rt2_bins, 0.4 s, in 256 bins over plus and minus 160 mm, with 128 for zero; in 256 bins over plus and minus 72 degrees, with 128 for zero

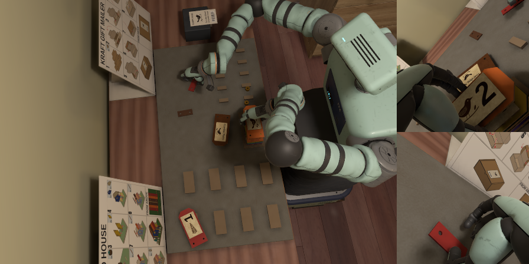R 569 -251 31, 1 -1 -100, 90 -43 1, 19, tips 13 17 91, 14 62 92, 5 37 62. L 364 -31 95, 2 1 -100, -100 0 -2, 56, tips 13 -5 104, 18 -73 105, 3 -74 105. Base. Camera 561 431 1248, 1 -36 -93, -99 11 -5

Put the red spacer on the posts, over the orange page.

0 128 129 128 128 128 127 194 128 128 128 128 128 128 128 128 128 129 129 128 128 128 128 125 128 128 128 128 128 128 128 128 128 128 128 128
